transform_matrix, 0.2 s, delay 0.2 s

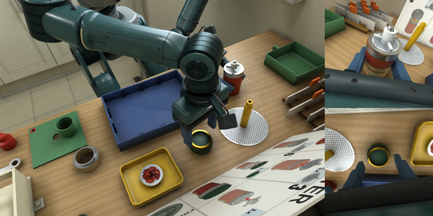R 623 -148 54, 1 1 -100, -5 -100 -1, 64. L 565 51 38, 94 14 -30, 14 -99 -1, 50. Camera 833 -381 496, -55 37 -75, 64 76 -10
right matrix: 0.999 -0.046 0.008 0.623 -0.046 -0.999 0.012 -0.148 0.007 -0.012 -1.000 0.054; gripper: 0.064
left matrix: 0.301 0.144 0.943 0.565 0.037 -0.990 0.139 0.051 0.953 -0.007 -0.304 0.038; gripper: 0.050

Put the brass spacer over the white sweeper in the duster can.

right matrix: 0.999 -0.049 0.010 0.625 -0.049 -0.999 0.009 -0.147 0.009 -0.010 -1.000 0.039
left matrix: 0.300 0.143 0.943 0.565 0.038 -0.990 0.138 0.051 0.953 -0.006 -0.303 0.038; gripper: 0.038
